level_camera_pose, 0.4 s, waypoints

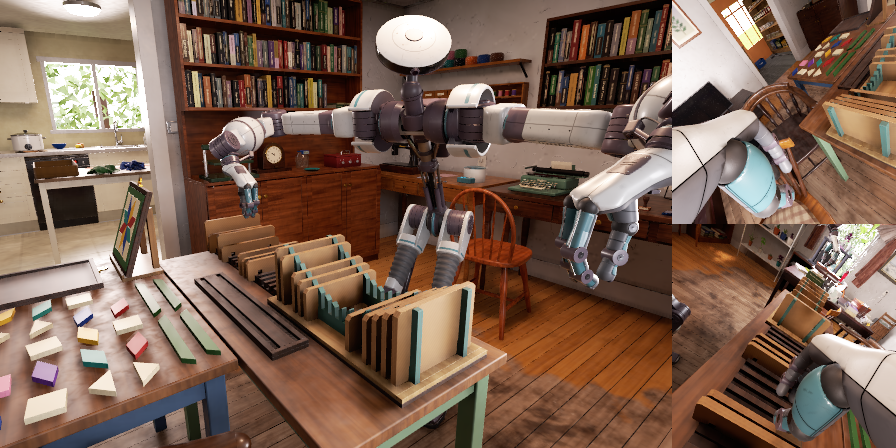R -314 315 1360, -1 100 0, 59 1 -80, 18, tips 19 40 153, 30 79 155, 6 79 155. L 355 207 516, 0 100 0, 97 0 23, 17, tips 19 -40 153, 30 -78 155, 6 -78 155. Base. Camera 487, 0 26 97, 100 1 0
R422579590499600500559501420018t500500500i500500500m500500500 L589552379500600500597500523017t500500500i500500500m500500500 B500500500

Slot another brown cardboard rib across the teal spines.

R418587595499600501559501420019t500499500
